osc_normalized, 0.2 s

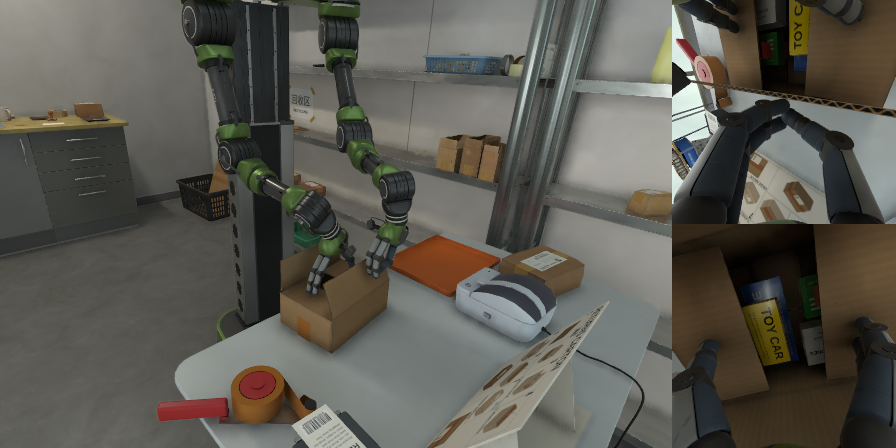R 543 -63 108, 11 0 -99, 17 -98 2, 126, tips 0 -82 141, 12 81 143, -12 83 142. L 629 8 162, 10 -52 -85, -14 83 -53, 0, tips 0 6 144, 12 -3 145, -12 -3 146. Base. Camera 1298 -577 666, -76 52 -39, 55 84 4

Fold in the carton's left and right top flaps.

[0.000, 0.000, 0.000, 0.000, 0.000, 0.000, -1.00, 0.000, 0.000, 0.000, 0.000, 0.000, 0.000, 0.000, 0.000, 0.000, -0.046, -0.005, -0.117, 0.000, 0.000, 0.000, 1.00, 0.000, 0.000, 0.000, 0.000, 0.000, 0.000, 0.000, 0.000, 0.000, 0.000, 0.000, 0.000]
